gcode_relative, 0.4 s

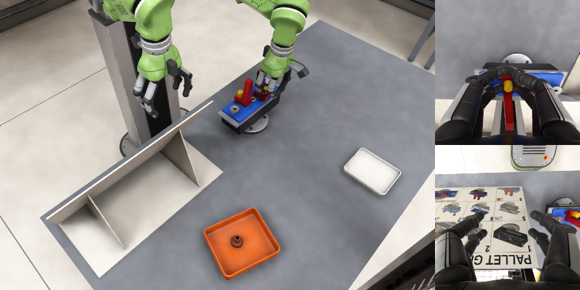R 451 -274 250, 0 0 -100, -2 100 0, 79, tips 19 -48 146, 18 47 146, -18 48 147, -18 -48 147. L 547 29 138, -5 0 -100, 1 -100 0, 0, tips 18 4 145, 18 -6 146, -18 -12 146, -18 15 146. Base. Camera 948 -594 828, -43 43 -80, 70 71 1

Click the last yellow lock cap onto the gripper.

T1 G91 G1 X0.0 Y0.0 Z0.0 A0.0 B0.0 C0.0 S78.7
T2 G91 G1 X-0.2 Y-0.5 Z-8.4
